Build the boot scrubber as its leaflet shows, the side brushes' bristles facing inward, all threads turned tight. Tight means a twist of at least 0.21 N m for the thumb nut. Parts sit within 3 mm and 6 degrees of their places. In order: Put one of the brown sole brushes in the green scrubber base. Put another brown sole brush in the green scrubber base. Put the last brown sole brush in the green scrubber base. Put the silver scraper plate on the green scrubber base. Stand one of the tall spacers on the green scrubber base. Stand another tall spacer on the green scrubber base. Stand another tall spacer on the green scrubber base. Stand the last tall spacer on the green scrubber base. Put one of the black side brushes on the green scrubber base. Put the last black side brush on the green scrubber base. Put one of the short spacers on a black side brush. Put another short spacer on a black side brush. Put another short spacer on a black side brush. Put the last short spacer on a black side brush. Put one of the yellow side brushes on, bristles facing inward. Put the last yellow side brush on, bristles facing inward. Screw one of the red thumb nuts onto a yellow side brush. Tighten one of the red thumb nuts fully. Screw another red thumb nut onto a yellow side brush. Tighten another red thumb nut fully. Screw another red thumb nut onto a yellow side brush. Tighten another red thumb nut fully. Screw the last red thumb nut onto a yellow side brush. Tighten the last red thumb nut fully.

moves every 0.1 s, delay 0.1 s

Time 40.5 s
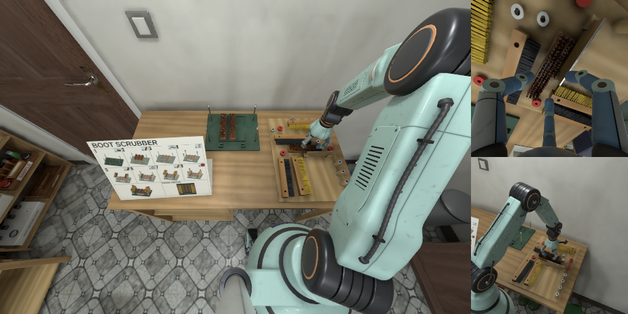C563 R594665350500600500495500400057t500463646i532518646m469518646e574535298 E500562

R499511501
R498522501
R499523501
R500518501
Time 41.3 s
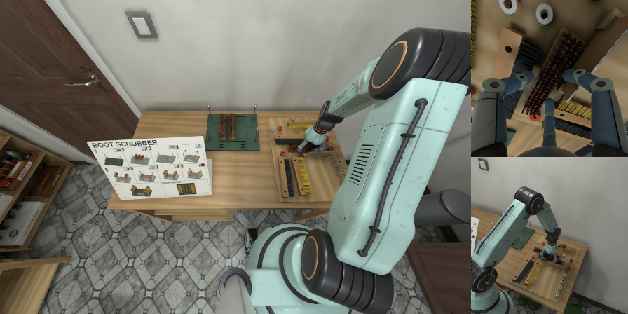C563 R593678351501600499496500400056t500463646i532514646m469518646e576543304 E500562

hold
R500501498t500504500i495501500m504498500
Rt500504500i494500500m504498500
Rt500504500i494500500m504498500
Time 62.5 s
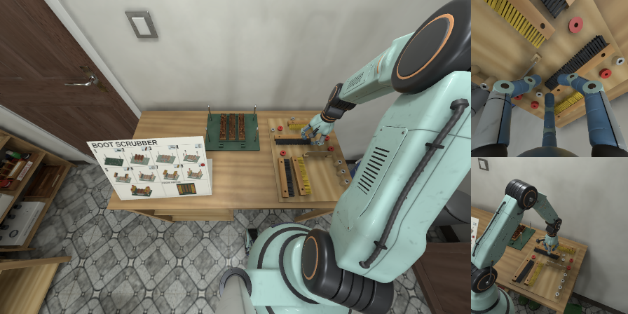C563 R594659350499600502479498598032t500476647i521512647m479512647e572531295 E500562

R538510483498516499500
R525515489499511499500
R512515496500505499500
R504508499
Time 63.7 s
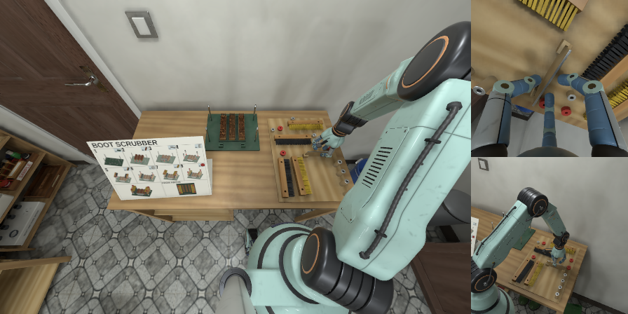C563 R608673344500600500499500600032t500476647i521512647m479512647e583539299 E500562

R500507500
hold
hold
Rt500505500i495498500m505497500
hold
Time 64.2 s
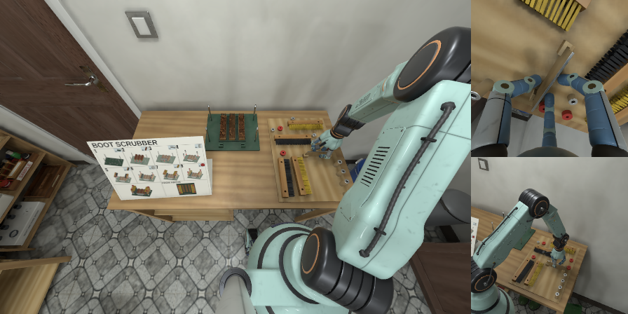C563 R608675344500600500499500600032t500476647i521512647m479512647e584541300 E500562

Rt500505500i495497500m505497500
Rt500505500i495497500m505497500
Rt500505500i495497500m505497500
Rt500505500i495497500m505497500
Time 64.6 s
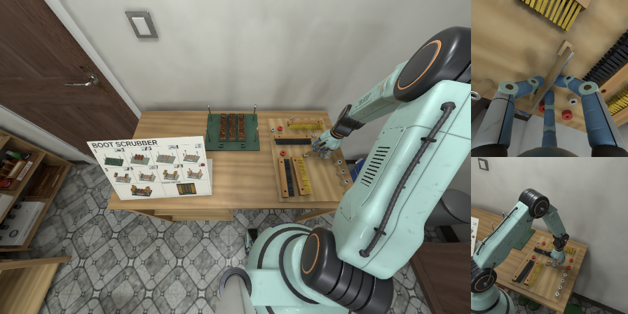C563 R608675344500600500499500600019t500482647i516509647m485509647e584541300 E500562

Rt500505500i495497500m505497500
Rt500505500i495497500m505497500
Rt500505500i494497500m506497500
Rt500500499i499499499m506496499
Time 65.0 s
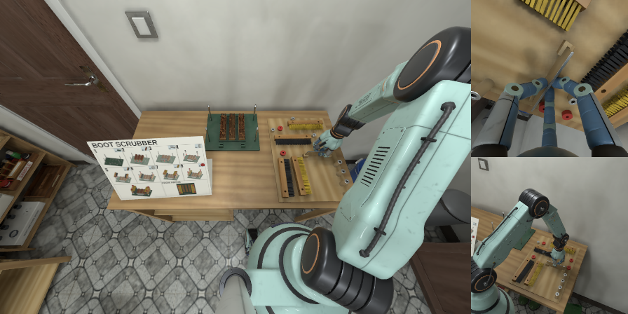C563 R608675344500600500499500600007t500488647i510506648m490506648e584541300 E500562

Rt500504498i495496497m505496497
Rt500508496i492494494m507494494
Rt500509496
hold
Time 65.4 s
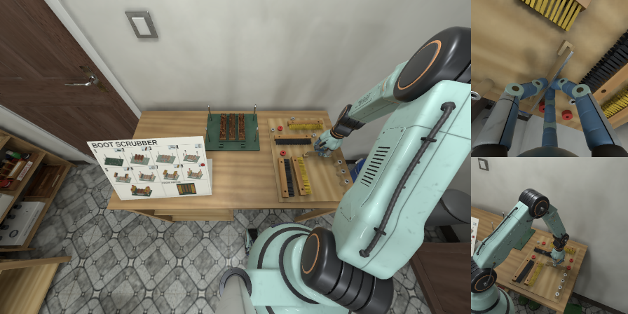C563 R608675344500600500499500600002t500488647i507505647m494505647e584541300 E500562

Ri494495496
Rm505494496
Ri495494496
R500498500
R500488500
R499476500
R494469500
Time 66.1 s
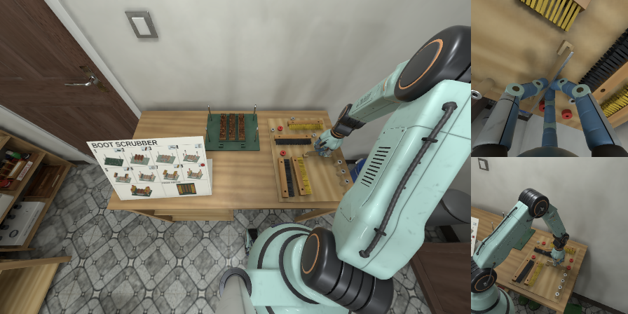C563 R608673343500600500499500600002t500489647i507504646m494504646e583539299 E500562

R487469499
R472477500i493495495m507495495
R457486500
R449492500
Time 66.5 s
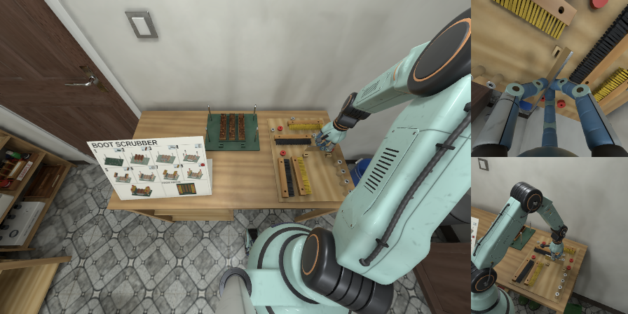C563 R601661344500600501499499600002t500489647i507504646m494504646e577531293 E500562

R447494499
R448495499
R449495500
R449494500
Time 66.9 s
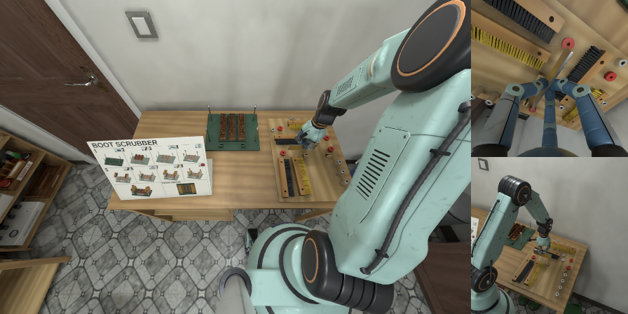C563 R579658343501600500499500600002t500489647i507504646m494505646e565527291 E500562

R448494500
R448494500500501501500
R448495499
R448495499
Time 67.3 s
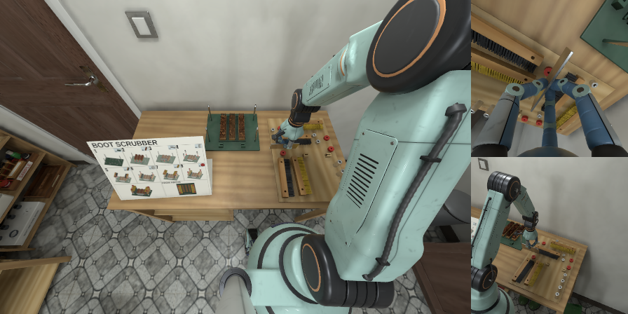C563 R556656343501600500500500600002t500489647i507504646m494505646e554524290 E500562

R449495500
R457496500
R466497500
R475498500
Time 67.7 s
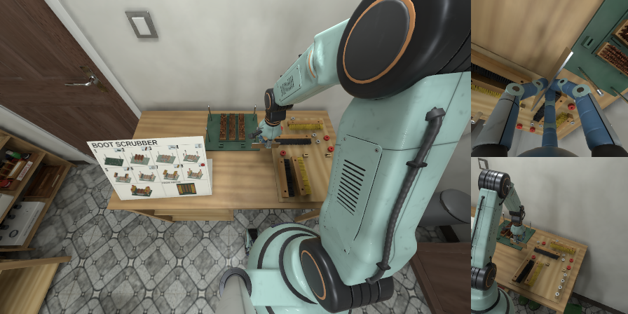C563 R535654343501600500500500600002t500489647i507504646m494505646e545524289 E500562

R479499500
R471500500
R459501501500501501500
R453501506
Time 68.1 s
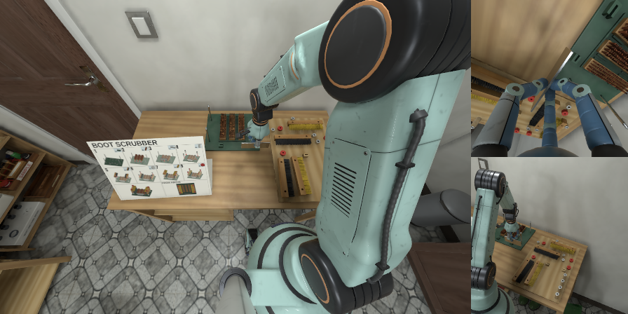C563 R522654343501600500500500600002t500489647i507504646m494505646e539525289 E500562

R455501512
R467501515i493495496
R480501517
R487501518500500501500
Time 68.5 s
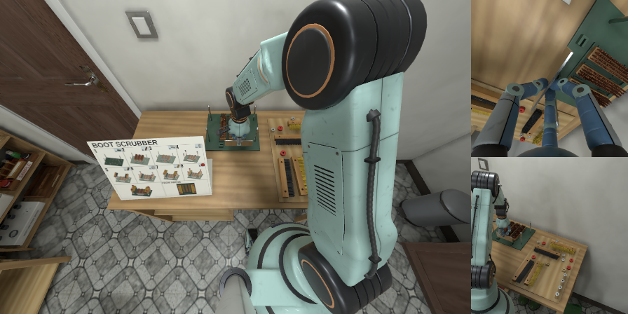C563 R504655348501600500501500600002t500489647i507504646m494505646e531530292 E500562

R489504518
R490514517
R491523515
R494525510
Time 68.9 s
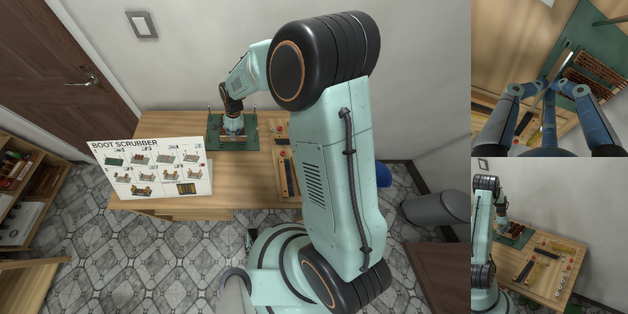C563 R499658356500600500501500600002t500489647i507505646m494505646e527536298 E500562

R498520503
R500511500
R500503500
hold
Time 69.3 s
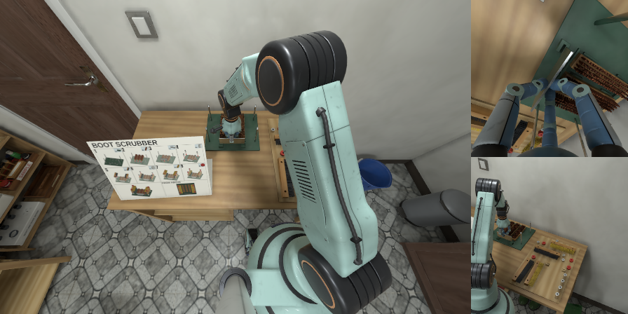C563 R497667358500600500501500600002t500489647i507505646m494505646e525543302 E500562

hold
R500503499502500500500
R500506499503500499500
R500506500
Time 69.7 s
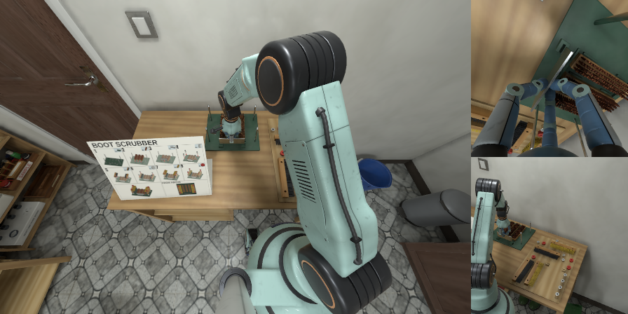C563 R497667358500600501501499600002t500489647i507505646m494505646e525543302 E500562

R500505500
R500505500
R500507500
hold
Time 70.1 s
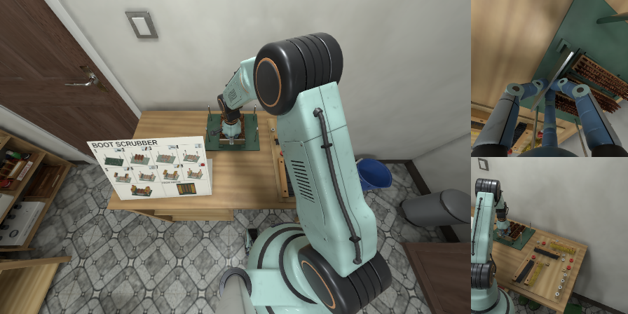C563 R497669358501600503501497600001t500489647i506504646m495504646e524544303 E500562

hold
hold
R500495500
R500489500
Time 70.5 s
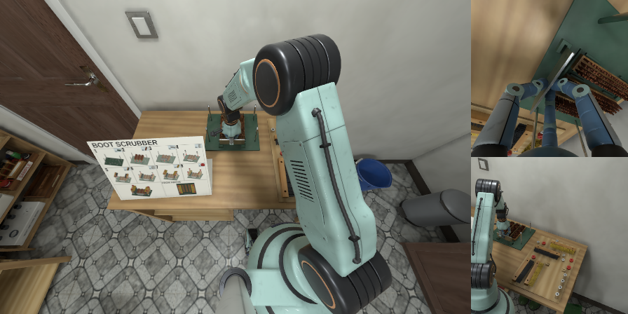C563 R497670358501600503501497600001t500489647i506504646m495504645e524544303 E500562

R500490500
R500496500
hold
hold
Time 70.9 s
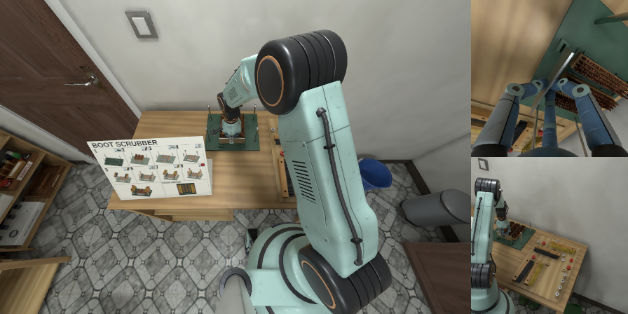C563 R497667358501600503501497600001t500489647i507505646m495504646e525542302 E500562

hold
R500503500501500499500
R500507500501500498500
R500508500
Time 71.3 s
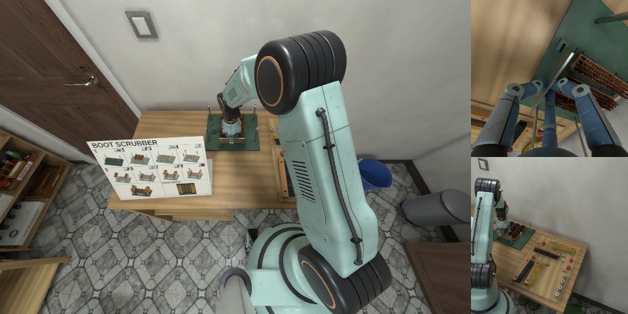C563 R497668358501600503501497600001t500489647i507505646m495504646e524543302 E500562

R500506500
R500504500
R500505500
R500505500
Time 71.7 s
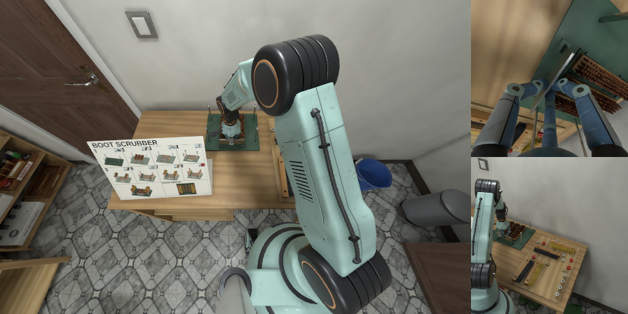C563 R497670358503600504501496600001t500489647i506504646m495504646e523544303 E500562

hold
hold
R500496500
R500490500
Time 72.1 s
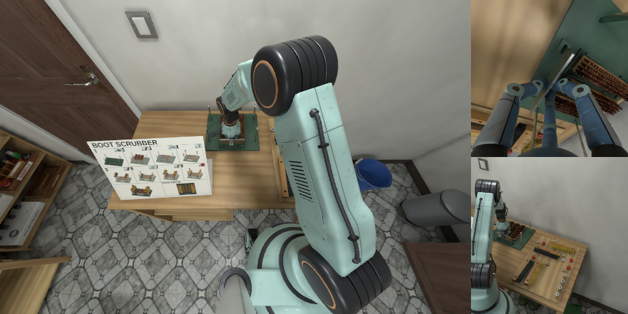C563 R497671358503600504501496600001t500489647i506504646m495504645e523545303 E500562

R500490500
R501495500
hold
hold
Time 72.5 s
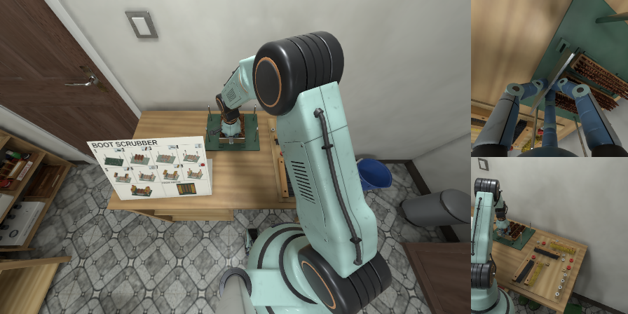C563 R497668358503600504501496600001t500489647i506505646m495504646e524543302 E500562

hold
hold
R499501500498500499500
R499502500496500499500
hold
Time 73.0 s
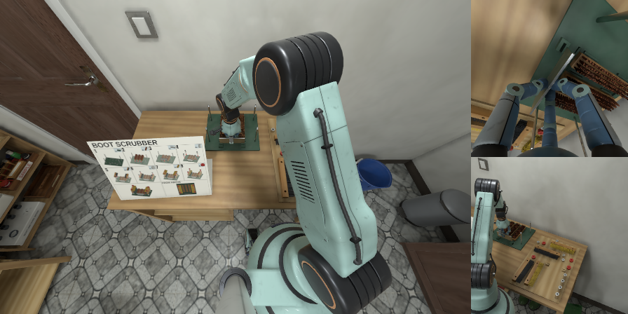C563 R497668358503600503501497600001t500489647i506505646m495504646e524543302 E500562

hold
hold
R500504500499500500500
R500508500
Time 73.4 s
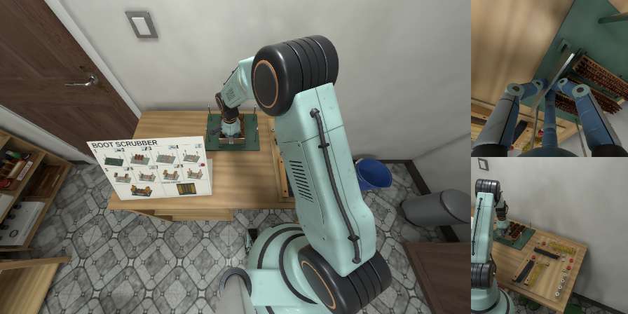C563 R497669358504600500501500600001t500489647i506505646m495505646e524544303 E500562

R500509500
R500507500
R500506500
hold
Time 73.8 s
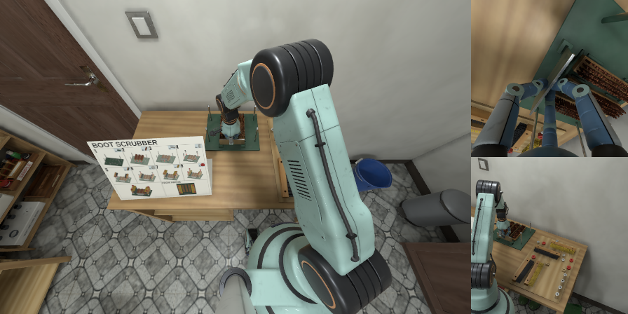C563 R497671358503600499501501600001t500489647i506504646m495504645e523546305 E500562

R500503500
hold
R500501500
R500495500
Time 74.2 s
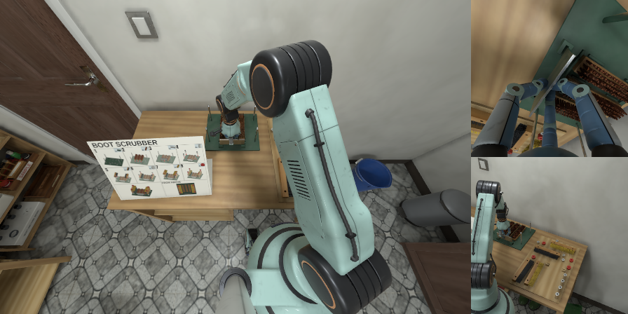C563 R497672358503600499501501600001t500489647i506504646m495504645e523547305 E500562

R500489500
R500490500
hold
hold
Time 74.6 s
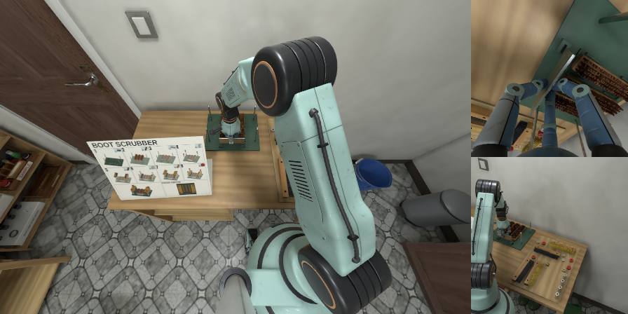C563 R497669358503600499501501600001t500489647i506505646m494504646e524545303 E500562

hold
R500502500495500500500
R500504500492500500500
R500503501494500500500
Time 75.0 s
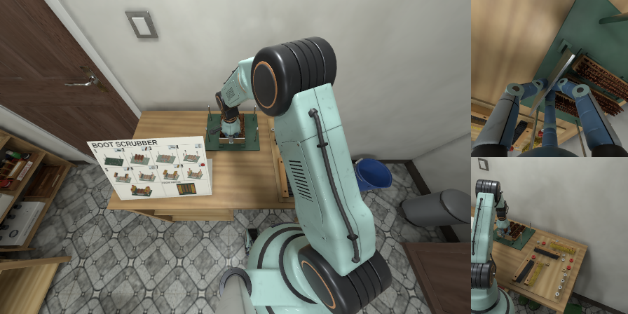C563 R497669358504600496501504600001t500489647i506505646m494504646e524546304 E500562

hold
hold
R500504499
R500508500500500499500
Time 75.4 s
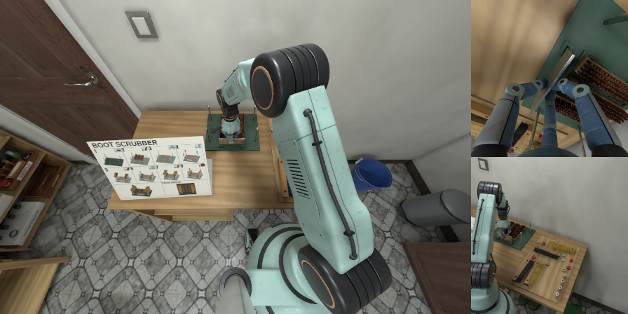C563 R497670358504600491501509600001t500489647i506505646m494505646e523549306 E500562

R500508500
R499506500
R500504499
hold
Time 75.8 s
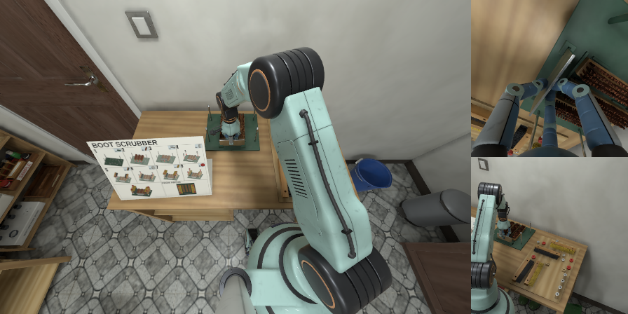C563 R497673358504599491501509600001t500489647i506505646m494505646e523551307 E500562

hold
hold
R500505500
R500510500
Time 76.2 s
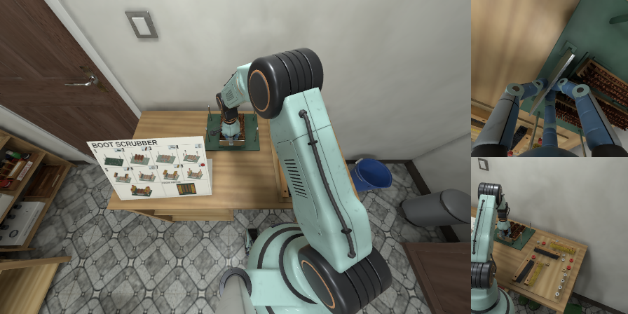C563 R497674358504600491501509600001t500489647i506505646m494505646e523551307 E500562

R500507500
hold
hold
R500501500t500506497i495496497m505496497
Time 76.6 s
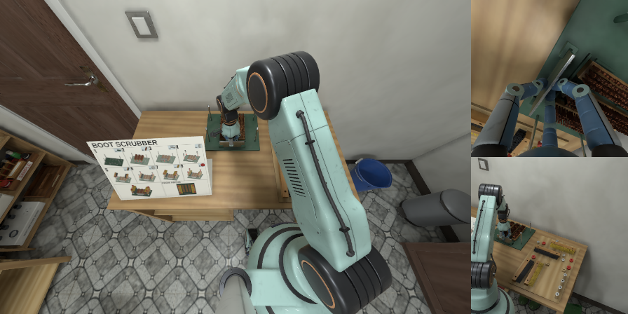C563 R497677358504600491501509600001t500489647i506505646m494505646e522553308 E500562

Rt500502499i498499499m502499499
Rt500499500i501501500m499501500
Rt500497500i503502500m497502500
Rt500495500i504502500m496502500
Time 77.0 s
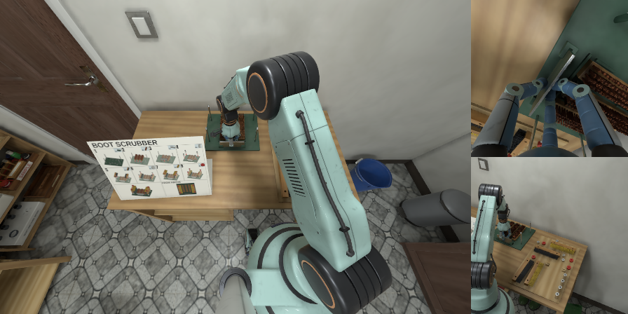C563 R497677358504600491501509600003t500488647i507505646m494505646e522553308 E500562

Rt500491499i508504500m491504500
Rt500494500i508503501
Rt500497500m493503501
hold
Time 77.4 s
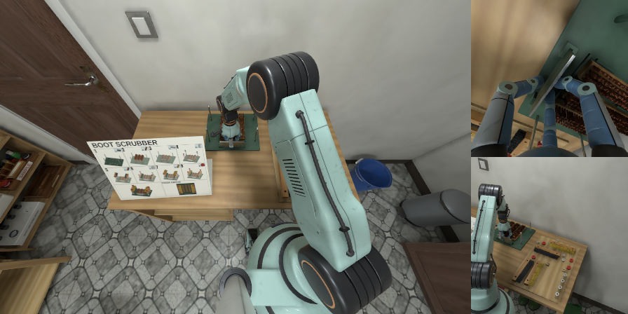C563 R497677358504600491501509600019t500480647i514509646m486509646e522553308 E500562

hold
R500486499i501501500m499500500
R503472498t500496500i505503500m495502500
R512462494500498501500
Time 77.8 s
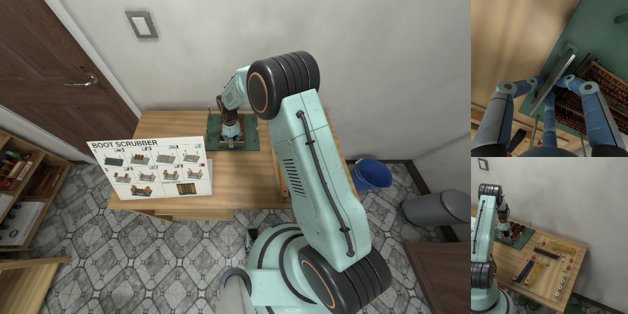C563 R497675358504599491501509600024t500479647i517509647m483510647e522551307 E500562

R523460489500496501500
R534464484500494500500
R539474480500493500500
R538484481500493500500
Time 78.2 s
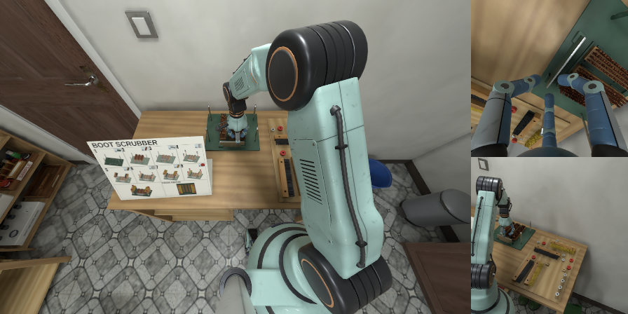C563 R506658353504600492495508600033t500476647i521512647m479512647e530537299 E500562

R532492485500494500500
R523497489500496500500
R519500491500497500500
R527501487500495500500
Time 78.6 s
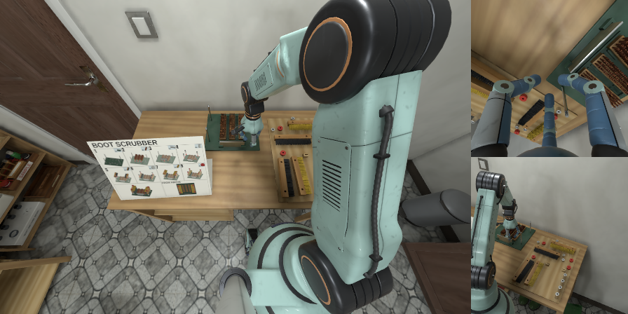C563 R520654346503600493486507599033t500475647i521512647m478512647e538529293 E500562

R539502481500493500500
R546503477500492501500
R548504476500492501500
R548505476501491500500
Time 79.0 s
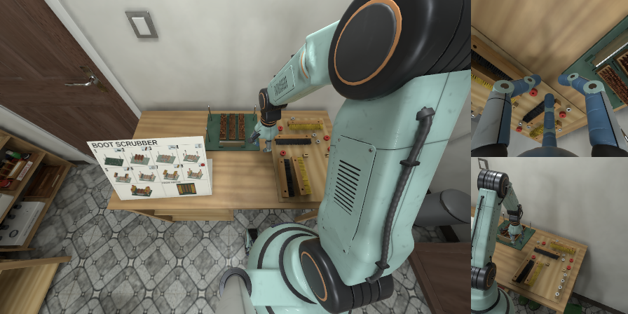C563 R536655339503600494477507597033t500475647i521512647m478512647e545524289 E500562

R547505477501491500500
R548504476500491500500
R549504476500491500500
R548504476501492500500
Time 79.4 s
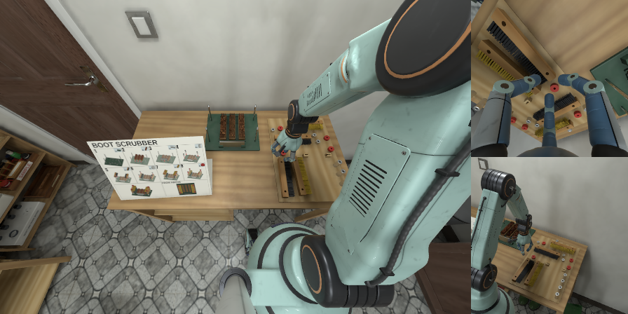C563 R557657328502600495464505593033t500475647i521512647m478512647e555520284 E500562

R548505476500492500500
R548505476500491499500
R549505476500491499500
R548504477501492500500
